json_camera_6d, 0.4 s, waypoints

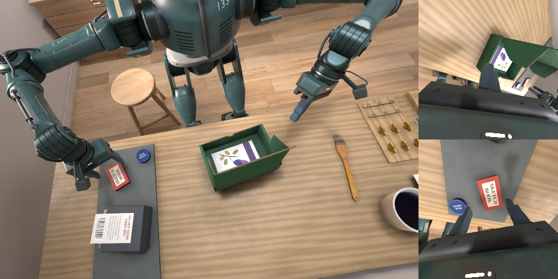R -314 88 641, 10 39 91, -84 53 -14, 73. L 241 -65 575, -26 69 68, -76 29 -58, 0. Base. Camera 680, -9 -39 -91
{"right": {"position": [-0.314, 0.088, 0.641], "rotation": [0.539, 0.752, -0.379, -0.837, 0.529, -0.140], "gripper": 0.073}, "left": {"position": [0.241, -0.065, 0.575], "rotation": [0.595, 0.668, -0.447, -0.760, 0.287, -0.583], "gripper": 0.000}, "base": [0.000, 0.000, 0.000]}

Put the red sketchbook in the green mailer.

{"right": {"position": [-0.315, 0.103, 0.660], "rotation": [0.542, 0.750, -0.379, -0.835, 0.532, -0.140], "gripper": 0.073}, "left": {"position": [0.241, -0.065, 0.575], "rotation": [0.595, 0.668, -0.447, -0.760, 0.286, -0.583], "gripper": 0.000}, "base": [0.000, 0.000, 0.000]}
